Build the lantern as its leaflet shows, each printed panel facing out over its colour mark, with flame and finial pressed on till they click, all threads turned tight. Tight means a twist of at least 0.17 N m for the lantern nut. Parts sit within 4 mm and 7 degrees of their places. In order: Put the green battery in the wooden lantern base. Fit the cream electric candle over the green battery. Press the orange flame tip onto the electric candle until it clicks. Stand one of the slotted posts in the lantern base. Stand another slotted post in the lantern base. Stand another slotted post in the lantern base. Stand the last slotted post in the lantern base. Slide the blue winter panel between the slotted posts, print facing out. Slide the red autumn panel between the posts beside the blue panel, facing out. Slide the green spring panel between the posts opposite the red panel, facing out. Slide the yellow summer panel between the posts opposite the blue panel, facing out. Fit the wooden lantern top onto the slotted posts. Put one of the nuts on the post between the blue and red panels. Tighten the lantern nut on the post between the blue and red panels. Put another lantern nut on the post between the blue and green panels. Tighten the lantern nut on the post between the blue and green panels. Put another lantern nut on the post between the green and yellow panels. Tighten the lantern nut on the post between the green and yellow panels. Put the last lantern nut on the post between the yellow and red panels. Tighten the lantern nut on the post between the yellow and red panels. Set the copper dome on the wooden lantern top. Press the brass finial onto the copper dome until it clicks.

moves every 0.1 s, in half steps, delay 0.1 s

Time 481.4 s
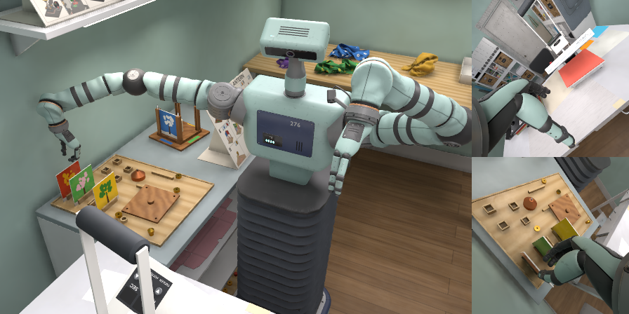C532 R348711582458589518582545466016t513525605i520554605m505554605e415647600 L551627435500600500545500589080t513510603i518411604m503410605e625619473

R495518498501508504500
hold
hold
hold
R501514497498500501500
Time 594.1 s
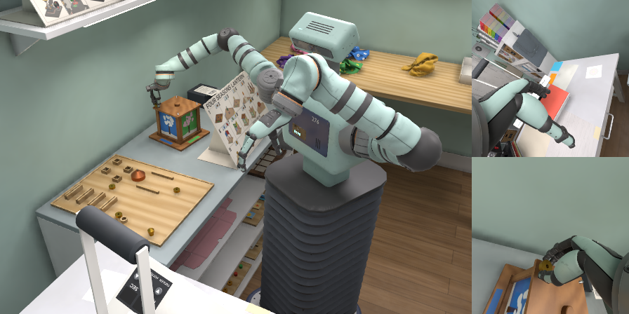C532 R414712687500600499450501587017t512524604i520554605m506555606e492636674 L511627452500600500584500555080t513510603i518411604m503410605e594619448

R503496500501602498500
R504496498501602498500e428534437
R504496495500588500500t502510498i499496499m500494498
R501494496502550501500t500502500i500499500m500499500
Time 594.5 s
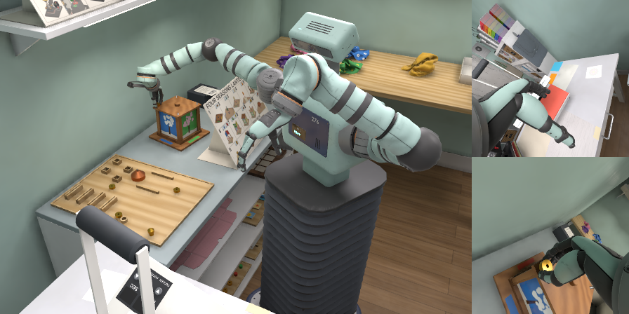C532 R414712688500600500525500597016t512525604i521554605m505554606e477643663 L511627452500600500584500555080t513510603i518411604m503410605e594619448

Rt500499500i500501500m500501500
R504496498t500499500i500502500m500502500
Rt500499500i500502500m500502500
Rt500498500i500503500m500503500
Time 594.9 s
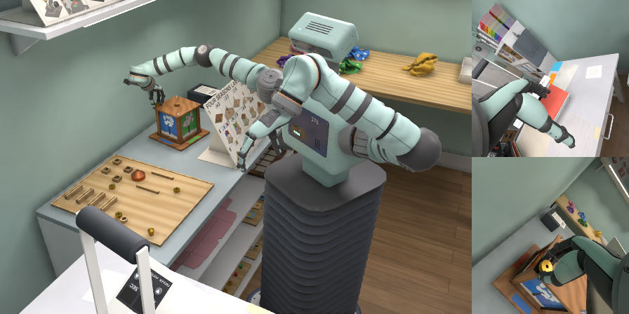C532 R413712687500600500554500584020t512523605i521555605m505556606e472646659 L511627452500600500584500555080t513510603i518411604m503410605e594619448

Rt501493500i500506500m500507500
Ri500507500
Ri499505500m501504499
hold
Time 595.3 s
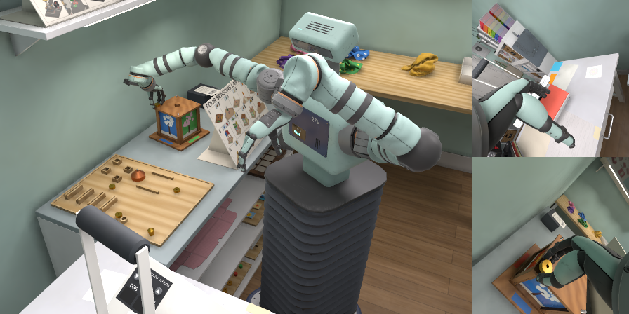C532 R413712687500600500554500584031t512518605i521560605m505562606e472646658 L511627452500600500584500555080t513510603i518411604m503410605e594619448

hold
hold
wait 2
R503496500500458500500
R504496501500414500500
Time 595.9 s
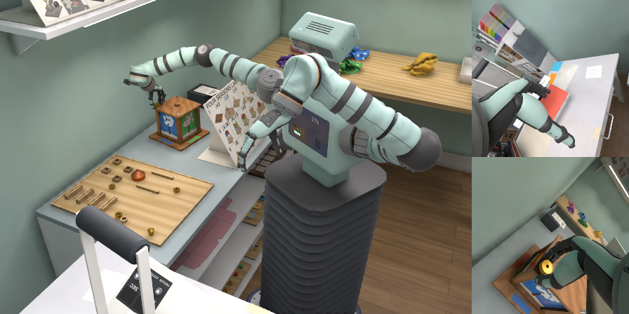C532 R413712687500600500554500584034t513516605i520563605m506563605e472646659 L511627452500600500584500555080t513510603i518411604m503410605e594619448

R507494501500400500500
R506494500500400500500
R504496498497400500500
R503496500497400500500
